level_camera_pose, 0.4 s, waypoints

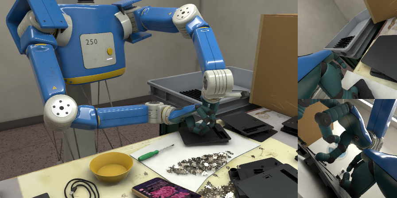R 193 363 737, 62 49 -61, 40 -87 -29, 0, tips 20 39 103, 18 62 108, 6 34 76. L 216 375 856, 7 98 16, 9 15 -98, 34, tips 15 -10 114, 15 -84 116, 6 -34 76. Base. Camera 1155, 0 33 94, 100 0 0
R548591434562549439540413471000t500500500i500500500m500500500 L554594464507598516509515402034t500500500i500500500m500500500 B500500500

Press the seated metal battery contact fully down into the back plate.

Rt501499501m500501499 L554595464507598517509516402035t500501500m500499499
